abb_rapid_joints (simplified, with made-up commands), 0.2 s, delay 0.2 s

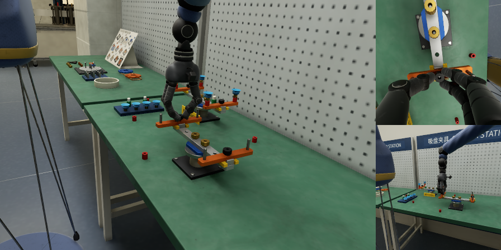R joints 98 52 -119 127 -69 -10 -8, 565 -281 129, 1 0 -100, -99 17 -1, 10, tips 0 -18 176, 15 16 177, -15 14 177. Torso joints 831. Base. Camera 152 -1046 446, 46 80 -38, 88 -48 6
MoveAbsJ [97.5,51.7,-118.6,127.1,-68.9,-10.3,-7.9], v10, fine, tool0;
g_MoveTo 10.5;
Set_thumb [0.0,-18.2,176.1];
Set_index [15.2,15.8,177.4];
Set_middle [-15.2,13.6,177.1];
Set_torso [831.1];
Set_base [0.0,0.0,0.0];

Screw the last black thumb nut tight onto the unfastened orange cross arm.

MoveAbsJ [96.0,52.4,-116.6,127.1,-70.3,-10.7,36.7], v40, fine, tool0;
g_MoveTo 0.0;
Set_thumb [0.0,-0.4,168.3];
Set_index [15.2,2.6,171.8];
Set_middle [-15.2,2.1,172.3];
Set_torso [832.3];
